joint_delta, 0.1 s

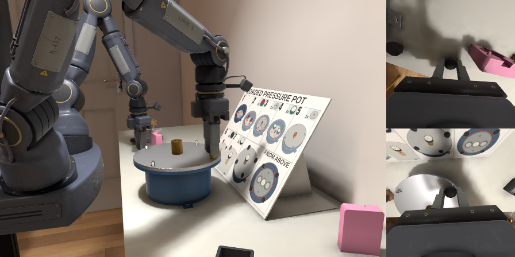R joints 18 31 33 100 -41 64 -151, 463 -197 133, 1 0 -100, 8 -100 0, 29. L joints -1 21 -15 135 -36 24 44, 302 264 26, 0 0 -100, 41 -91 0, 29. Torso joints 465. Base. Camera 288 -844 327, 19 96 -21, 98 -20 -3

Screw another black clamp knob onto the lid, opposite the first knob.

R500503499502499498501491 L489457509497529549511491 B500500500
